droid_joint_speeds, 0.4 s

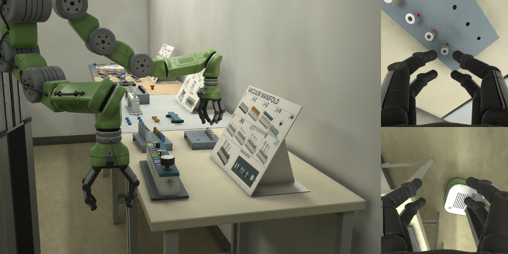R joints 43 -27 81 43 139 120 -99, 367 -461 935, 0 0 -100, -96 -27 0, 68, tips 18 -42 146, 18 42 146, -18 42 146, -18 -42 147. L joints 27 38 8 52 139 121 79, 579 444 933, 0 -1 -100, -84 55 0, 23, tips 19 19 147, 18 -19 146, -18 -19 146, -18 19 146. Torso joints 819. Base. Camera 634 -1548 1384, -7 97 -23, 100 7 0

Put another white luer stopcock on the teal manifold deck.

[0.00, 0.00, 0.00, 0.00, 0.00, 0.00, 0.00, 0.46, 0.000, 0.000, 0.000, 0.000, 0.000, 0.000, 0.000, 0.000, 0.000, 0.000, 0.000, 0.000, 0.00, 0.03, -0.08, -0.05, 0.08, -0.15, 0.08, 0.82, 0.000, 0.000, 0.000, 0.000, 0.000, 0.000, 0.000, 0.000, 0.000, 0.000, 0.000, 0.000, 0.000, 0.000, 0.000, 0.000]
